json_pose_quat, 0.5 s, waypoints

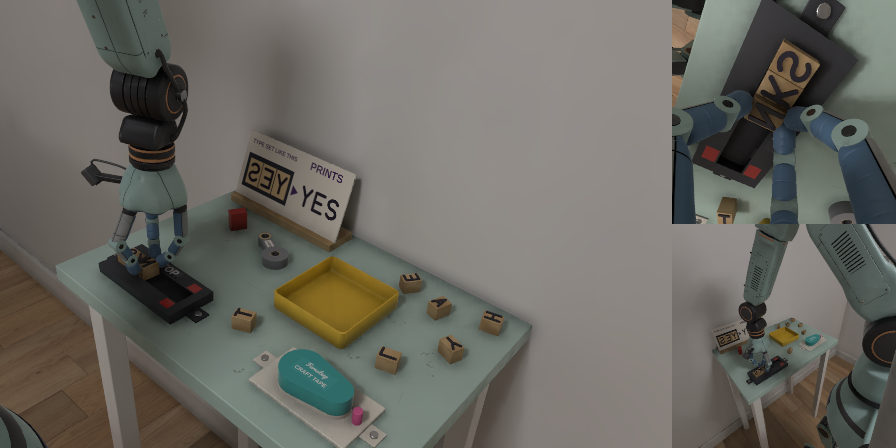R 355 102 35, -6 1 -100, 99 -13 -6, 18, tips 0 -35 147, 7 4 147, -7 4 147. Base. Camera -147 -479 550, 75 42 -52, 53 -85 7
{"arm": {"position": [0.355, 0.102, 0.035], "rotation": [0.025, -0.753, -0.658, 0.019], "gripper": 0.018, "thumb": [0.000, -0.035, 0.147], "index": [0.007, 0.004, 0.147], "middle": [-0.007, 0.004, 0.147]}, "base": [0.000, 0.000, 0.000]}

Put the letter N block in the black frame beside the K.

{"arm": {"position": [0.354, 0.104, 0.032], "rotation": [0.010, -0.752, -0.658, 0.007], "gripper": 0.032, "thumb": [0.000, -0.055, 0.146], "index": [0.017, 0.011, 0.147], "middle": [-0.017, 0.010, 0.147]}}
